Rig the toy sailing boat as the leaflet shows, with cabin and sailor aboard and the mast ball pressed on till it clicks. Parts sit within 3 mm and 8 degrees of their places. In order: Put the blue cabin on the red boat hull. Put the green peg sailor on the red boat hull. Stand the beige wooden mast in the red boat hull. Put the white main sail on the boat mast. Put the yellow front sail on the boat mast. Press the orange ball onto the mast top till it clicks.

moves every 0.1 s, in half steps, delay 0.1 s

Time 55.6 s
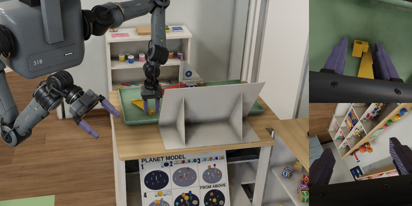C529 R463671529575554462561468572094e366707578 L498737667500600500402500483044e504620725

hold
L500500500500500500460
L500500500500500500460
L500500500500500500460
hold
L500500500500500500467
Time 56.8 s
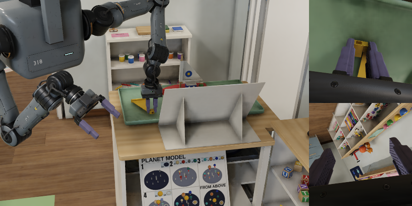C529 R463671529575554462561468572094e366707578 L498734667500600499402500483023e501616727

L528434517474500498500e413418558
L540422524463500495500e379406564
L546416529454500492500e361412554
L551412533448500491500e358432544
L554408534447502492500e372458532
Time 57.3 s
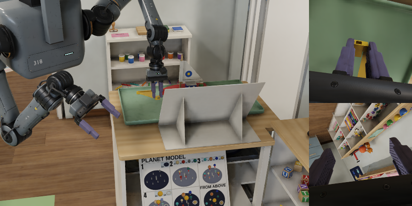C529 R463671530575554462561468572094e366707578 L507714673505595468402500482023e470594741

L557406535448502491500e396486524
L555406536448500491500e414500519
L553408539448500491500e435518517
L549418549447500492500
L543430561447500492500
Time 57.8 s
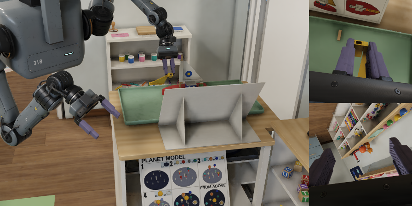C529 R463671529575554462561468572094e366707578 L522689683512568428401500484023e448596747

L534448576448500491500
L526466590448500491500
L522478598448500491500
L519484600448500491500
L514490589455500494500
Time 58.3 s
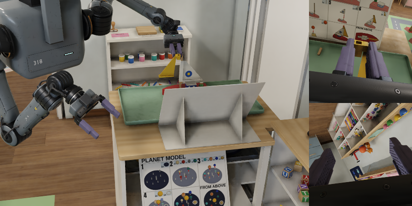C529 R463671529575555462561468572094e366707578 L530677707516525404401500484023e444619752

L513494573465500494500
L510500548476500497500
L507504524487500499500
L504506509494500499500
hold
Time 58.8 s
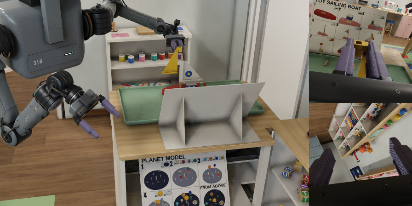C529 R463671529575554462561468572094e366707578 L532676721516501401401500484023e447634751

L501502502
hold
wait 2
L502502499
L504504499
L508508502
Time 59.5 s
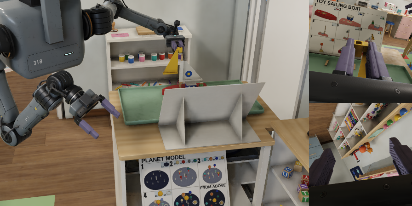C529 R463671529575554462561468572094e366707578 L532677722516500401401500484023e448634751

L510512501
L509516499
L506520501
L503520501
L500520500
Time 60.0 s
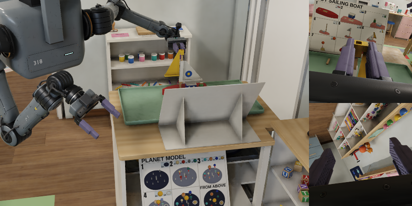C529 R463671529575554462561468572094e366707578 L534681722516500401401500484023e451637751

L498520501
L498522501
L497520499
L497518499
L498514501
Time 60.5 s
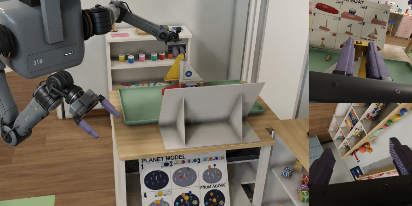C529 R463671529575554462561468572094e366707578 L534687722516500401401500484023e453639750

L498508501
hold
L500502500
hold
hold
L500500500500500500521
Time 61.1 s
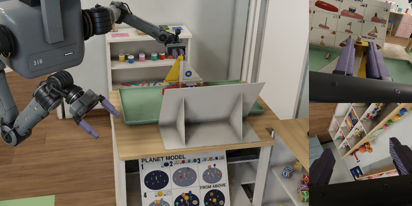C529 R463671529575554462561468572094e366707578 L534688722516500401401500484023e453640750

hold
hold
hold
hold
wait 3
L499500503
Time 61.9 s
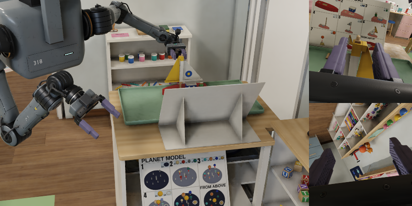C529 R463671529575554462561468572094e366707578 L534688722516500401401500484044e453640750

L498500508
L501500519501500502500
L505498530505500504500
L518492538514500510500
L535488542523500516500
